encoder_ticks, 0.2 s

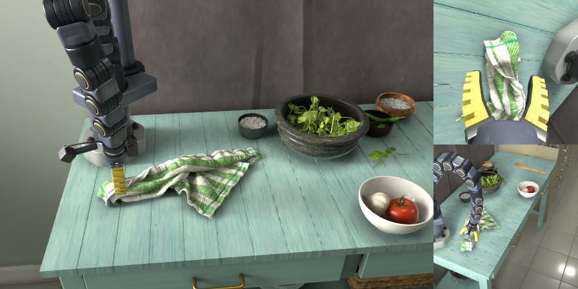R joints 34 13 7 36 -43 7 -50, 171 -117 78, -25 16 -96, -75 59 29, 62. Camera 792 -529 669, -52 62 -58, 77 64 0
2436,2191,2132,2456,1553,2127,1481,62

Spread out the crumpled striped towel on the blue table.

2427,2203,2134,2455,1504,2121,1415,61
